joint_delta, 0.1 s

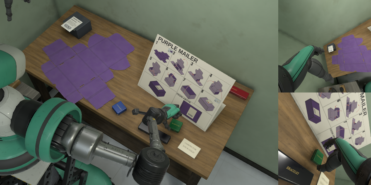R joints 8 84 -43 109 11 -44 62, 416 -476 858, 5 -39 -92, 100 -5 7, 72, tips 15 3 124, 24 91 125, 7 90 125, -10 40 66, -21 39 60. L joints 89 63 -48 122 78 -103 51, 416 224 1276, 0 0 -100, -100 0 0, 96, tips 15 12 123, 21 -106 124, 4 -106 125, -13 -107 122, -28 -104 102. Torso joints 346. Base. Camera -241 -602 2103, 50 22 -84, 41 -91 0

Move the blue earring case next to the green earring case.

R508533515577535442526504t500498500i500502500m500503500l500500500 L500500500499499500500500
